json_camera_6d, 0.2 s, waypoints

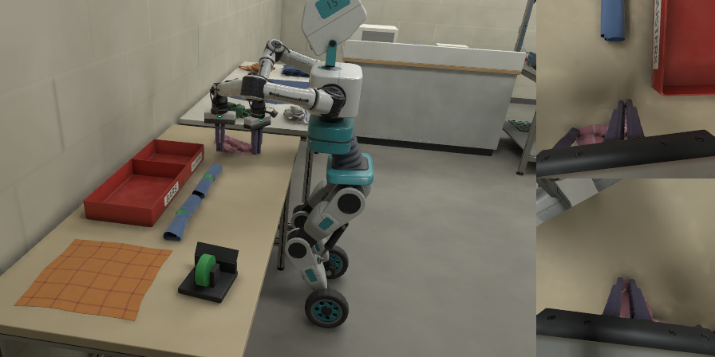R -54 -125 2072, -6 91 41, -67 27 -69, 14. L -211 -132 1991, -5 91 42, -100 -6 1, 6. Base. Camera 770, 5 -91 -42
{"right": {"position": [-0.054, -0.125, 2.072], "rotation": [0.742, 0.316, -0.592, -0.668, 0.275, -0.691], "gripper": 0.014}, "left": {"position": [-0.211, -0.132, 1.991], "rotation": [-0.033, 0.416, -0.909, -0.998, -0.058, 0.010], "gripper": 0.006}, "base": [0.000, 0.000, 0.000]}

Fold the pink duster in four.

{"right": {"position": [-0.054, -0.124, 2.073], "rotation": [0.746, 0.313, -0.588, -0.665, 0.285, -0.691], "gripper": 0.009}, "left": {"position": [-0.210, -0.132, 1.991], "rotation": [-0.033, 0.416, -0.909, -0.998, -0.058, 0.010], "gripper": 0.005}, "base": [0.001, 0.000, 0.000]}
